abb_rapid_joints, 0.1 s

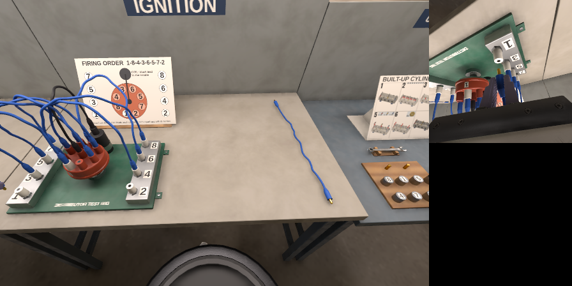R joints -99 76 62 53 -99 -85 64, 554 617 148, 64 -17 -75, 24 97 -1, 15. Torso joints 662. Base. Head -2 47. Camera 250 -2 633, 68 -2 -73, -3 -100 0
MoveAbsJ [-98.6,76.3,62.1,53.0,-99.5,-84.7,63.6], vmax, fine, tool0;
g_MoveTo 15.2;
Set_torso [662.2];
Set_base [0.0,0.0,0.0];
Set_head [-1.7,47.0];

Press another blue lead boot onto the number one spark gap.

MoveAbsJ [-97.4,75.4,63.5,52.1,-99.9,-82.6,64.5], vmax, fine, tool0;
g_MoveTo 0.0;
Set_torso [663.2];
Set_base [0.2,0.2,0.0];
